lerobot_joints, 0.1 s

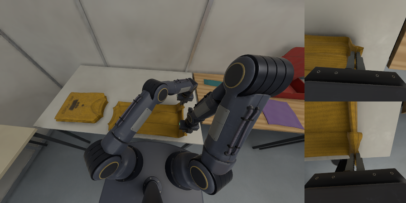R joints -25 37 -29 138 -22 9 22, 292 -196 94, 0 0 -100, 2 -100 0, 5. L joints -38 83 2 46 -20 65 -130, 513 -190 94, 0 1 -100, 2 -100 -1, 4. Torso joints 593. Base. Head 6 56. Camera 44 5 795, 55 6 -83, 10 -100 0
{"right_j1.pos": -25.1, "right_j2.pos": 37.3, "right_j3.pos": -28.7, "right_j4.pos": 138.4, "right_j5.pos": -21.7, "right_j6.pos": 9.1, "right_j7.pos": 21.7, "right_grip.pos": 5, "left_j1.pos": -37.7, "left_j2.pos": 83.3, "left_j3.pos": 1.9, "left_j4.pos": 46.1, "left_j5.pos": -19.6, "left_j6.pos": 64.9, "left_j7.pos": -130.3, "left_grip.pos": 4, "t1.pos": 593.2, "forward.pos": 0.0, "left.pos": 0.0, "turn_left.pos": 0.0, "pan.pos": 5.7, "tilt.pos": 56.1}

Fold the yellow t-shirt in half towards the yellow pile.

{"right_j1.pos": -25.9, "right_j2.pos": 36.7, "right_j3.pos": -28.5, "right_j4.pos": 138.4, "right_j5.pos": -21.5, "right_j6.pos": 10.0, "right_j7.pos": 22.0, "right_grip.pos": 4, "left_j1.pos": -37.8, "left_j2.pos": 82.3, "left_j3.pos": 1.6, "left_j4.pos": 47.4, "left_j5.pos": -19.7, "left_j6.pos": 64.3, "left_j7.pos": -129.6, "left_grip.pos": 0, "t1.pos": 593.3, "forward.pos": 0.1, "left.pos": 0.1, "turn_left.pos": 0.0, "pan.pos": 5.7, "tilt.pos": 56.1}
